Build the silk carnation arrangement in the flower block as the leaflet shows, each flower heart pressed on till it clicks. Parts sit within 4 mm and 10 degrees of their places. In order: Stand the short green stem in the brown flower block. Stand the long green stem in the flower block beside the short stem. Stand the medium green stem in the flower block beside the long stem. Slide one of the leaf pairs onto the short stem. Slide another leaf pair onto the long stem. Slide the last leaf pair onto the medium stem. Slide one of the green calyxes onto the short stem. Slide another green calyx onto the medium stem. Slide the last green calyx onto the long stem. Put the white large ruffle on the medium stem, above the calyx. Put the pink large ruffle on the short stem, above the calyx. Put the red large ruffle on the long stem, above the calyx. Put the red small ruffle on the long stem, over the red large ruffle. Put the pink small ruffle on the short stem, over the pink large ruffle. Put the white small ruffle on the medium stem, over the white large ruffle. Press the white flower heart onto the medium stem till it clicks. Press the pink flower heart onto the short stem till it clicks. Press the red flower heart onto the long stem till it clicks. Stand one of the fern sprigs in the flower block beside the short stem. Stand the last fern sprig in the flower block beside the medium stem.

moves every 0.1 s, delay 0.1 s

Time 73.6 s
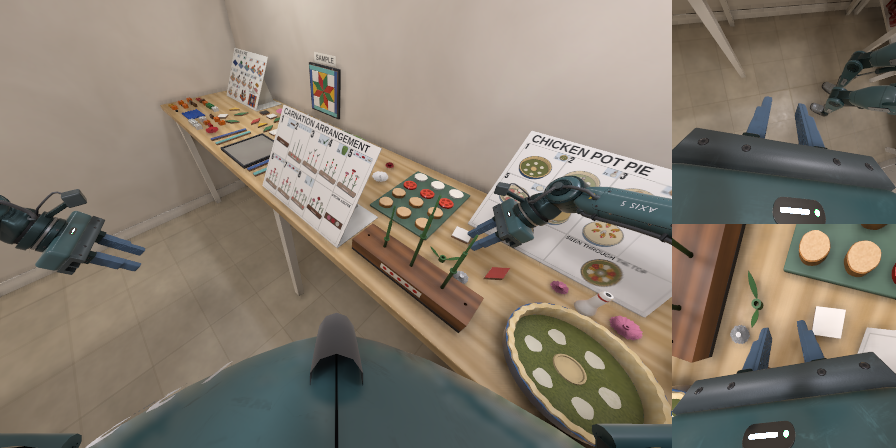C546 R591620349453587514529500596037e625543271 L389604324554582519534500406034e365540240 E500546

L448503503499499505500
Re501500500 L451503503499499504500e503500519
L461503503499499503500
L473502502499499503500
L486502501
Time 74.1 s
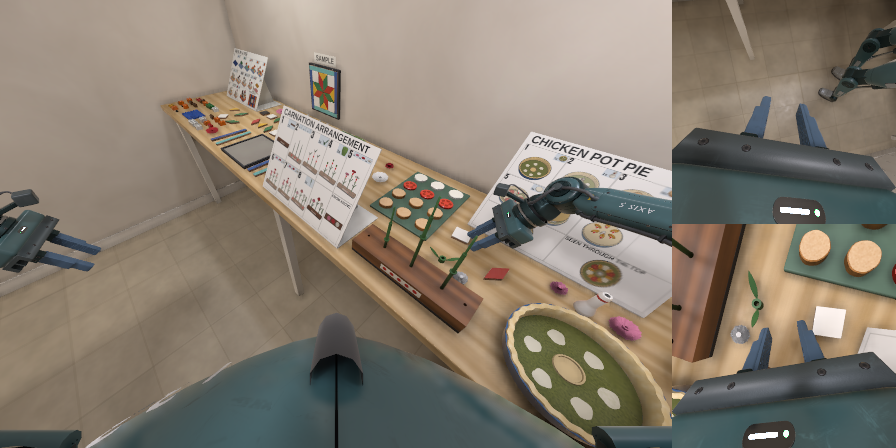C546 R591621349453587514529500596037e625544271 L362606326548586519535501406037e366541248 E500546

hold
hold
hold
R492500495500503500500
R483501489500507500500
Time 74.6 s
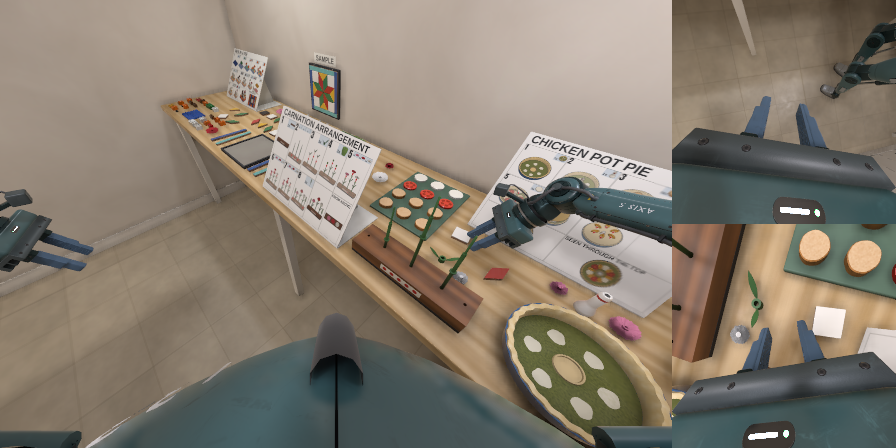C546 R590621349453587515530500595037e625544271 L359606326546587518536500407037e367542250 E500546

R474502483500510500500
R469504481500512500500
R472512489500509500500e501497499
R480519499
R487520504 L500500500
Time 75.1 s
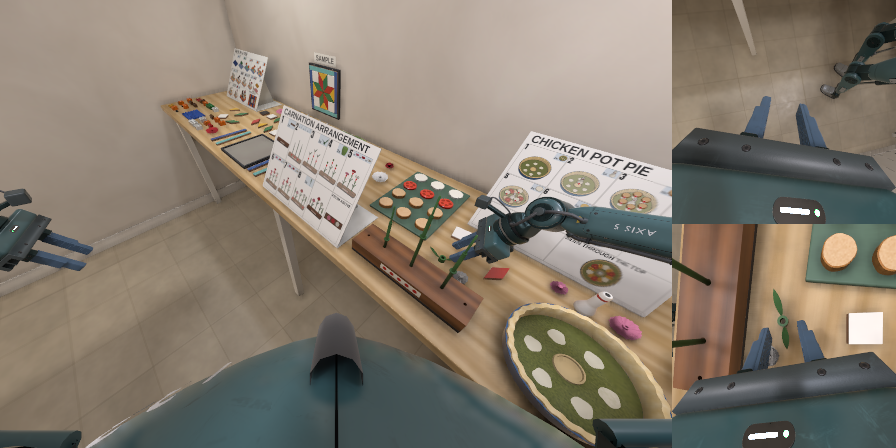C546 R577624342456587523545499589037e628542266 L359606326546587518536500407037e367541251 E500546

R492517504
R493513503
R494511503
R496507502
hold
